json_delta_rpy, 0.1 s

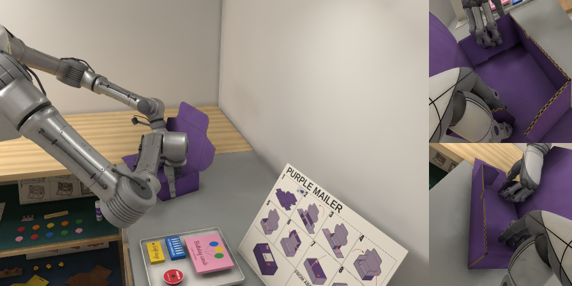R 557 -114 50, -3 -6 -100, 46 89 -7, 90, tips 10 -1 134, 25 103 136, 7 106 135, -11 112 131. L 613 109 17, -13 7 -99, -17 98 10, 0, tips 17 -39 134, 25 -53 134, 6 -54 133, -11 -56 130. Base. Camera 5 -1250 817, 49 76 -43, 85 -52 3

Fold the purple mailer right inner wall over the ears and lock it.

{"right": {"position": {"x": 3.4, "y": -1.1, "z": -0.4}, "rotation": {"roll": 0.0, "pitch": 0.0, "yaw": 3.7}, "grip": 0.72, "thumb": {"thumb_x": 0.5, "thumb_y": 3.4, "thumb_z": 0.0}, "index": {"index_x": 0.0, "index_y": -3.7, "index_z": 0.0}, "middle": {"middle_x": -0.3, "middle_y": 2.8, "middle_z": -0.4}}}
